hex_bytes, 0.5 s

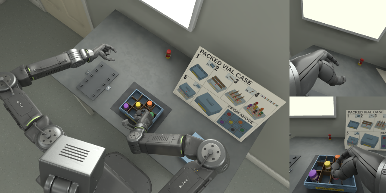R -25 982 302, -38 76 52, 81 0 59, 10, tips 13 23 104, 13 55 105, 5 37 53, -9 35 47, -18 35 43. L -155 952 599, 81 57 -12, -15 0 -99, 22, tips 13 -15 104, 13 -64 105, 5 -36 62, -8 -34 55, -18 -33 50. Base. Camera 1093, 0 93 37, 100 0 0

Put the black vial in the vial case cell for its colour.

7608018AE7D27F37D9FFF800800800800800800800800800800800800800800800800800800800800800B92800800800800800800800800800800800800800800800800800800
